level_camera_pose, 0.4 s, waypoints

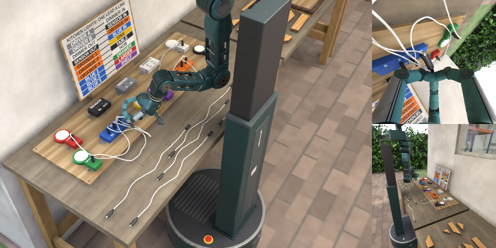R -234 1210 1223, -82 55 -18, -46 -81 -36, 0, tips 0 -5 136, 7 4 137, -7 4 137. Base. Camera 1346, 1 71 70, 100 -1 0
R441803556418555482454419464000t500500500i500500500m500500500 B500500500

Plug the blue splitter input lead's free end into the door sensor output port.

R435803563423559478478441422017t500517484i475486474m525486473
